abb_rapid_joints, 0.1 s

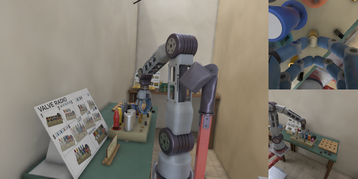R joints 59 -2 122 0 60 84, 509 -315 82, 0 0 -100, -80 -60 0, 11, tips 18 -14 146, 18 13 146, -18 6 143, -18 -6 144. Torso joints 217. Base. Camera 406 777 426, 15 -97 -18, -99 -16 4
MoveAbsJ [59.2,-2.5,122.2,0.3,60.4,83.9], vmax, fine, tool0;
g_MoveTo 11.4;
Set_thumb [18.2,-13.9,146.1];
Set_index [18.4,13.5,145.8];
Set_middle [-18.4,6.4,143.3];
Set_ring [-18.4,-5.9,143.5];
Set_torso [217.3];
Set_base [0.0,0.0,0.0];

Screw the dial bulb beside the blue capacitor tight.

MoveAbsJ [59.0,-2.6,122.2,0.3,60.6,86.5], vmax, fine, tool0;
g_MoveTo 12.5;
Set_thumb [18.2,-14.9,146.1];
Set_index [18.4,14.3,145.7];
Set_middle [-18.4,7.2,143.3];
Set_ring [-18.4,-6.6,143.5];
